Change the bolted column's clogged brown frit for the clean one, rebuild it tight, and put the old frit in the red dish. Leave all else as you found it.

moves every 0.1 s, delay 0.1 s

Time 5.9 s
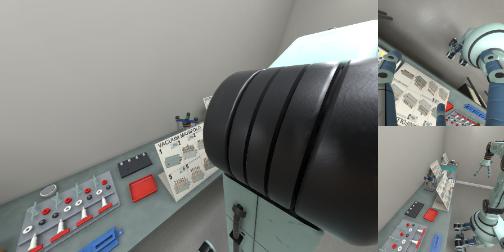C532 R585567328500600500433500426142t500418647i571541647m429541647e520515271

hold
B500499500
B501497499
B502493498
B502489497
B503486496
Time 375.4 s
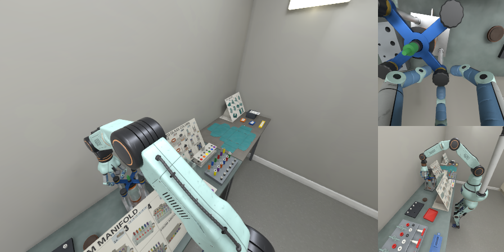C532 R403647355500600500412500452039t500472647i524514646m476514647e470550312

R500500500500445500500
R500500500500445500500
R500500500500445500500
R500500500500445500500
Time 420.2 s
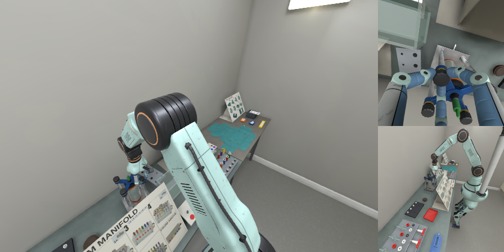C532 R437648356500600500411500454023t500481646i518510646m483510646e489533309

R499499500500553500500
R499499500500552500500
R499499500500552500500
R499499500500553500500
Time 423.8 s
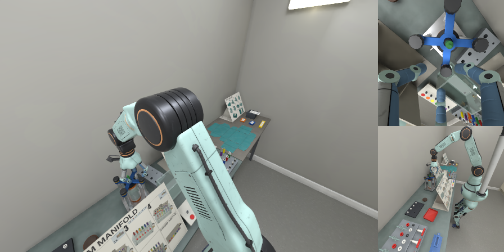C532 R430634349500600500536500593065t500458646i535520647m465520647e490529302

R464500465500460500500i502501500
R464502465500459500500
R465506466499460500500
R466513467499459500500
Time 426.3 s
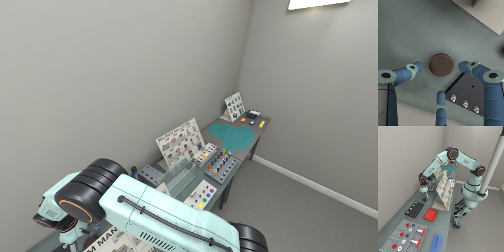C532 R384684304500600500432500426070t500457646i537522647m463522647e450567291

R500520500
R500519500
R500516500
R500510500
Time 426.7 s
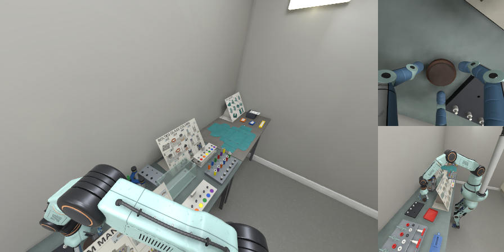C532 R384693304501600500432500426070t500457646i537522647m463522647e447574292

hold
hold
Rt500505500i496497500m504497500
hold
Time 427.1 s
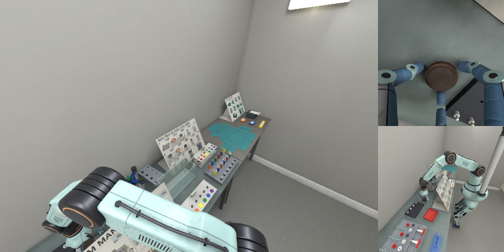C532 R384695304500600500432500426070t500457646i537522647m463522647e447574292

Rt500505500i496497500m504497500
Rt500505500i495498500m505498500
Rt500505500i495498500m505498500
Rt500505500i495498500m505498500
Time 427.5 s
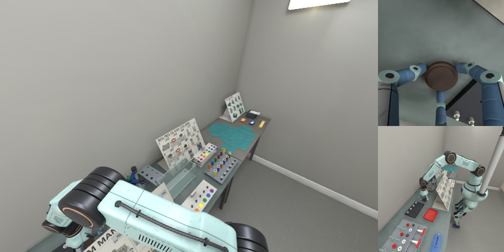C532 R384695304500600500432500426058t500464646i532519647m468518647e447574292

Rt500501500i499499500m501500500
Rt500503499i495497498m505497498
Rt500506498i491494497m509494497
Rt500509497i488493496m512493496
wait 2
R500495500t500508498
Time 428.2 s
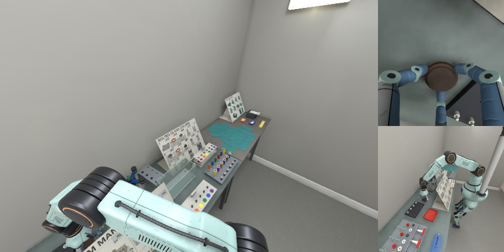C532 R384695304500600500432500426054t500466646i531518646m470517646e447574292

R500490499
R500484499
R499480498
R494476491
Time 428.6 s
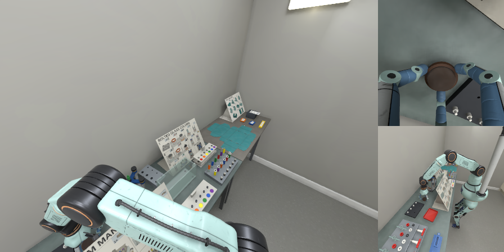C532 R384691303500600500432500426054t500466646i531518646m470517646e448571291

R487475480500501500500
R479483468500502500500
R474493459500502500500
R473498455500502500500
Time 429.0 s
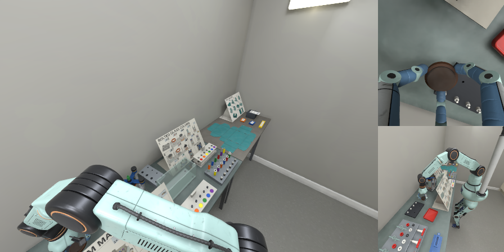C532 R378681295500600500431500428054t500466646i531518646m470517646e448568286

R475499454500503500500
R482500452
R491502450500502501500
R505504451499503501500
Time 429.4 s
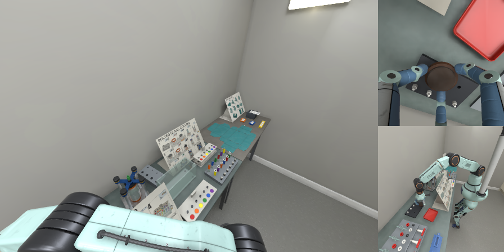C532 R368681272501600501428501430044t500470645i526515645m474515645e444577272

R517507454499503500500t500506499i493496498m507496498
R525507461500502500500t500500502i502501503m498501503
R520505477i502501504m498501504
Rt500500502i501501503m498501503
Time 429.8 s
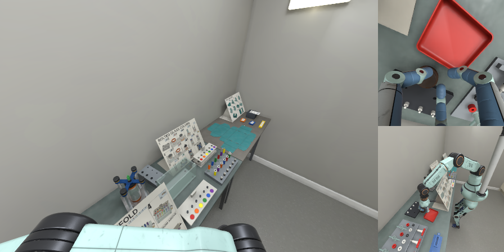C532 R374683255500600501426500433029t500476644i519511643m482511643e445572264

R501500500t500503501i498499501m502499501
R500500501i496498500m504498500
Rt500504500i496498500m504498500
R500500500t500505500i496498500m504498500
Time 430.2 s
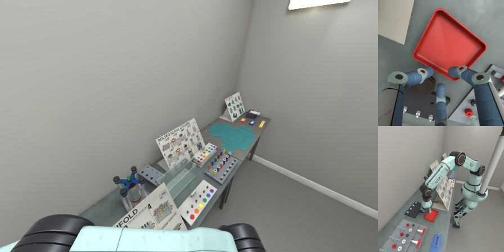C532 R376684253500600500426500433030t500476646i519511646m480511646e446571263

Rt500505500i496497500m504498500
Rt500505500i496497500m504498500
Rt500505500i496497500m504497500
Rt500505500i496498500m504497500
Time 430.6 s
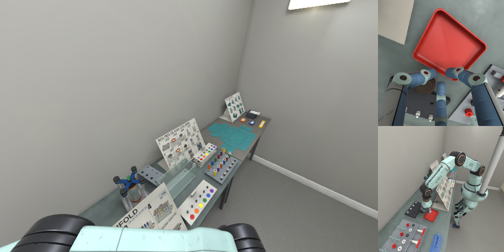C532 R376684253500600500426500433019t500482646i515509647m485509647e446571263

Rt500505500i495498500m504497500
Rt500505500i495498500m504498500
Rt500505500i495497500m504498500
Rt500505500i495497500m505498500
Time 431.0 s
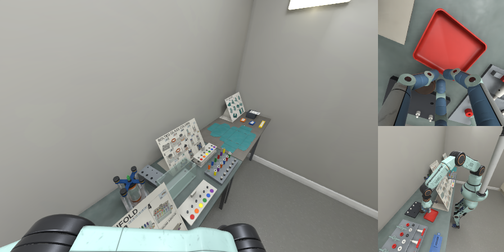C532 R376684253500600500426500433007t500489647i509506647m490506647e446571263

Rt500505500i495497500m505497500
R500500500500501500500t500496500i504502500m496502500
R498500502500507500500t500482499i516509499m485508499
R496499505500513500500t500472499i526515499m475514499
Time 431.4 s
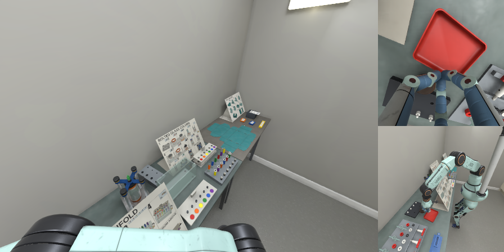C532 R376684253500600500425500433001t500491647i507504648m492505647e446571263

R495499507500516500500t500473500i524514500m476514500
R495499508500517500500
R495500508500518500500
R495500507500518500500
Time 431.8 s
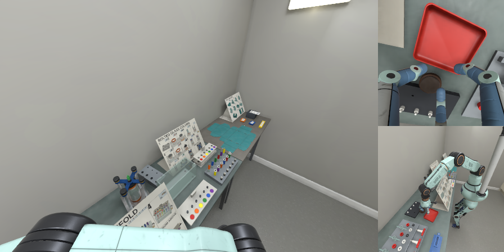C532 R374683255500600500412500452058t500462647i532518647m468518647e445572265

R495499506500517500500
R496499507500517500500
R496500508500517500500
R495500507500517500500
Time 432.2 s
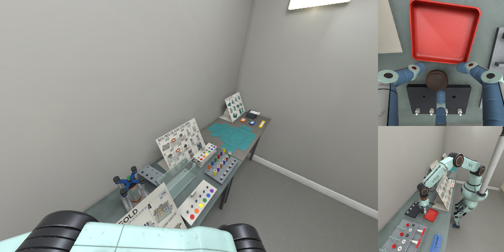C532 R372683259500600500403500477064t500460647i534520647m465520647e445574266

R495500507500517500500
R495499507500517501500
R495499507500517501500
R495499507500517500500
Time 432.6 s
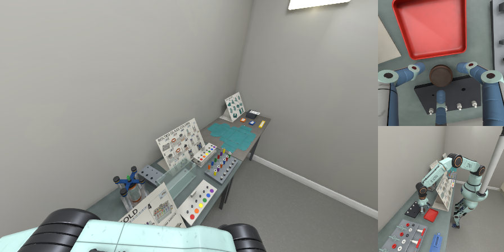C532 R370683262500600500400500503064t500460647i534520647m465520647e444575268

R495500507500517500500
R495500507500517500500
R496500507500517500500
R495499507500517500500
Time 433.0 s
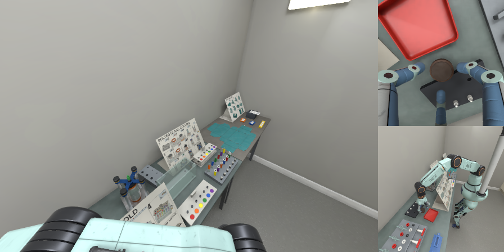C532 R368683265500600500404500529064t500460647i534520647m465520647e443577270

R495499507500517500500
R495499507500516500500
R497500505500511500500
hold
